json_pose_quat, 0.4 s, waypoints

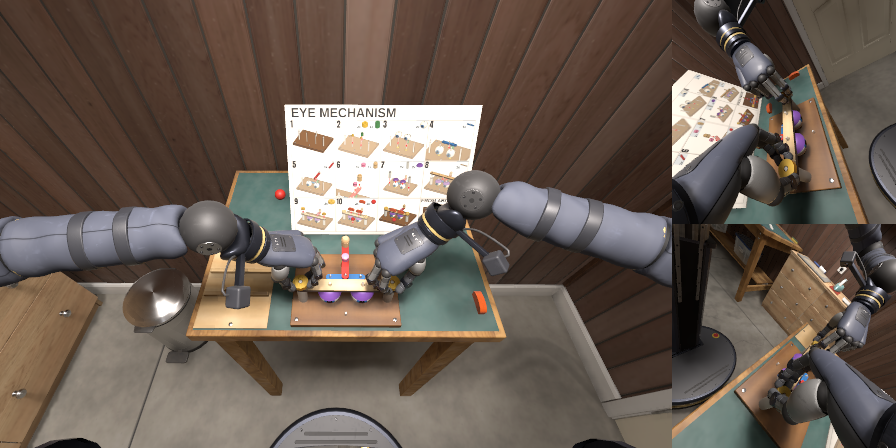R 385 -109 952, -1 0 -100, -30 95 0, 7, tips 28 40 121, 23 59 124, 5 65 125, -11 43 56, -22 41 51. L 390 69 953, 0 0 -100, -32 95 0, 19, tips 20 -30 124, 25 -64 125, 5 -65 125, -10 -43 56, -22 -42 51. Base. Head 0 52. Camera 123 -1 1473, 62 0 -79, 0 -100 0
{"right": {"position": [0.385, -0.109, 0.952], "rotation": [0.006, 0.151, -0.989, 0.000], "gripper": 0.007, "thumb": [0.028, 0.040, 0.121], "index": [0.023, 0.059, 0.124], "middle": [0.005, 0.065, 0.125], "ring": [-0.011, 0.043, 0.056], "little": [-0.022, 0.041, 0.051]}, "left": {"position": [0.390, 0.069, 0.953], "rotation": [0.001, -0.163, 0.987, 0.002], "gripper": 0.019, "thumb": [0.020, -0.030, 0.124], "index": [0.025, -0.064, 0.125], "middle": [0.005, -0.065, 0.125], "ring": [-0.010, -0.043, 0.056], "little": [-0.022, -0.042, 0.051]}, "base": [0.000, 0.000, 0.000], "head": [0.001, 0.909]}

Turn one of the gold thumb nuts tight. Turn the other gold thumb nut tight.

{"right": {"position": [0.391, -0.109, 0.953], "rotation": [0.000, 0.121, -0.993, 0.001], "gripper": 0.000, "thumb": [0.017, 0.047, 0.120], "index": [0.022, 0.052, 0.122], "middle": [0.006, 0.055, 0.122], "little": [-0.021, 0.041, 0.051]}, "left": {"position": [0.392, 0.069, 0.954], "rotation": [-0.001, -0.159, 0.987, 0.002], "gripper": 0.005, "thumb": [0.010, -0.061, 0.111], "index": [0.021, -0.048, 0.119], "middle": [0.005, -0.048, 0.117], "ring": [-0.010, -0.042, 0.056], "little": [-0.021, -0.042, 0.051]}, "head": [0.000, 0.907]}
